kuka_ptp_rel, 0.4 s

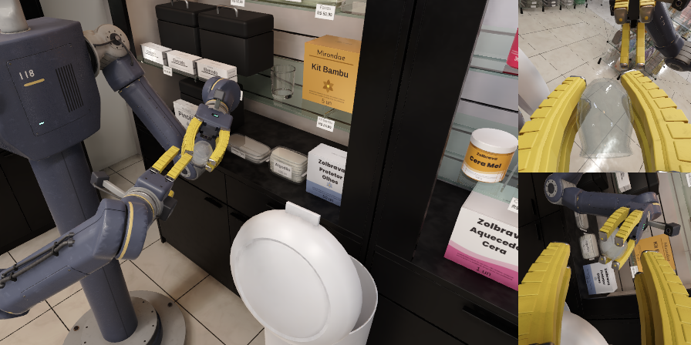R joints 50 29 -32 93 156 -103 93, 540 -70 1147, -36 91 -21, 37 34 87, 75. L joints 30 6 -6 125 103 -110 -139, 538 22 1127, 31 -90 -30, -80 -42 43, 38. Camera 1032 -555 1586, -42 72 -55, 87 49 -2

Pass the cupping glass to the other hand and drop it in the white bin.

R: PTP_REL {A1 -0.70, A2 -2.31, A3 -0.65, A4 2.13, A5 -3.67, A6 2.33, A7 0.43}
R: GRIP(74.5)
L: PTP_REL {A1 1.30, A2 0.92, A3 -2.58, A4 -2.38, A5 8.21, A6 -0.49, A7 -1.97}
L: GRIP(28.2)
